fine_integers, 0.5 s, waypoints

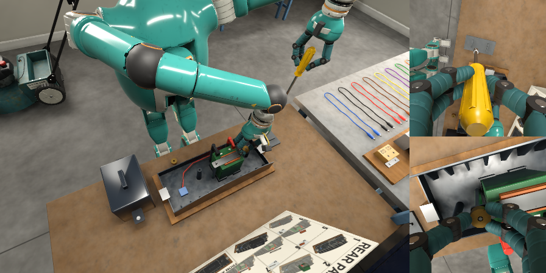R 479 98 150, 0 -3 -100, -21 -98 3, 14, tips 0 -15 143, 12 16 146, -12 16 145. L 391 318 364, 0 0 -100, 99 16 0, 13, tips 0 16 145, 12 -12 145, -12 -16 146. Base. Camera 704 -227 742, -46 31 -83, 47 88 6
47923,9843,15023,30912,-3298,21,1402,0,-1509,14344,1152,1643,14587,-1152,1563,14549,39109,31763,36398,20307,23970,-46,1299,0,1594,14483,1152,-1187,14481,-1151,-1644,14553,0,0,0

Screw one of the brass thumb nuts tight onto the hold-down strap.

47776,9923,15107,30925,-3228,8,2173,0,-1850,14351,1152,2031,14602,-1152,1950,14564,39055,31690,36482,20246,23937,-93,0,0,-496,13487,1152,-178,14072,-1151,362,13654,8,-12,2
